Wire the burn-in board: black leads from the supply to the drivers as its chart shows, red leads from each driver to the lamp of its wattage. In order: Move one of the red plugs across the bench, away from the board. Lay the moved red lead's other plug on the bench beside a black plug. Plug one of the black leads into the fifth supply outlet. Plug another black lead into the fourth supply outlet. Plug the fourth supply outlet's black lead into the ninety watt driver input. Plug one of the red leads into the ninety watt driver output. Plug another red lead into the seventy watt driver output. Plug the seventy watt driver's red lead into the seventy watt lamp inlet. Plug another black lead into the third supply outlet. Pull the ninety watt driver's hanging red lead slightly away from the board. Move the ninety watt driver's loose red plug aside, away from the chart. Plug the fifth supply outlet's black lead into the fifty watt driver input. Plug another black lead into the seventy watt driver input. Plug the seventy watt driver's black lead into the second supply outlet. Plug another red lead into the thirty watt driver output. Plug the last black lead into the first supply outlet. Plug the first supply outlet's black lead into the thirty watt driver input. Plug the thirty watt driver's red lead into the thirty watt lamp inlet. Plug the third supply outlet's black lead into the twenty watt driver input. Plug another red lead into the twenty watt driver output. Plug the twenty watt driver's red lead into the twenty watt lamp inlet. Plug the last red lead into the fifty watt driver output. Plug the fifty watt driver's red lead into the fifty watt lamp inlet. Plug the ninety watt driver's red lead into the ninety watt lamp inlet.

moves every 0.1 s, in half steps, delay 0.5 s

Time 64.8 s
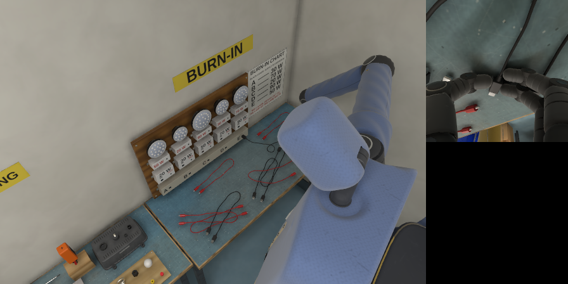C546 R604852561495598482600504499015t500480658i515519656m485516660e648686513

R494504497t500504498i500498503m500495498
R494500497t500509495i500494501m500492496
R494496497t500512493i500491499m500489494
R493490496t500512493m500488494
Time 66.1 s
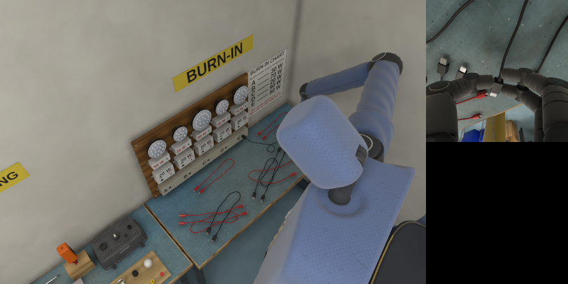C546 R600837561493598482599506491009t500484658i515516658m485516661e657680509

R442406485497544500500
R433418483497546500500e507500496
R426428481500546500500e499504501
R420442479500544500500e489504509
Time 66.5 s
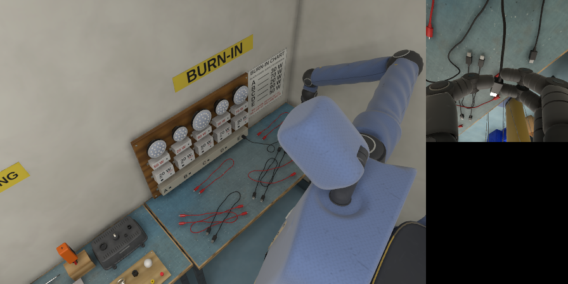C546 R593812559487598485592507462009t500485659i515515658m485516661e669675502

R409452479500546503500
R405466475499548501500
R402474475500550500500
R399484475501548501500
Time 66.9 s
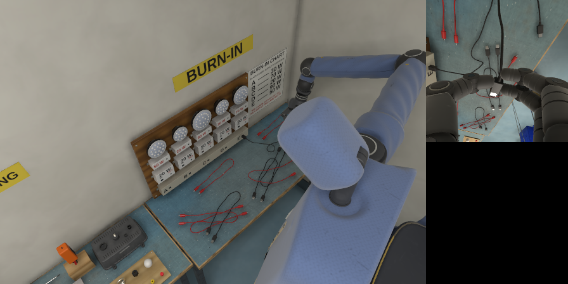C546 R579796557483598490575507434009t500484659i515515658m485516661e673674499

R398494473500548503500
R396500472500550503500
R396506472501550501500e429500542
R398514473501550501500e420500545
